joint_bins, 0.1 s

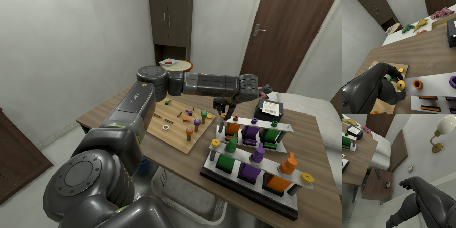R joints 14 119 16 121 107 -67 38, 365 -335 1191, 0 0 -100, 100 0 0, 96, tips 15 -12 123, 21 106 124, 4 106 125, -13 107 122, -28 104 102. L joints 97 48 -97 90 57 -95 105, 557 352 973, 1 -1 -100, -45 -89 0, 29, tips 14 -25 124, 24 -69 125, 6 -69 125, -10 -40 64, -22 -39 57. Torso joints 295. Base. Head 54 37. Camera 62 70 1398, 44 65 -62, 81 -59 -3

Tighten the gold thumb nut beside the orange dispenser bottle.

127 127 127 129 126 129 129 255 128 128 128 128 128 128 128 128 128 128 128 128 128 128 128 128 118 124 112 138 119 152 54 128 128 128 128 129 128 128 128 128 128 128 128 128 128 128 131 128 128 128 128 128
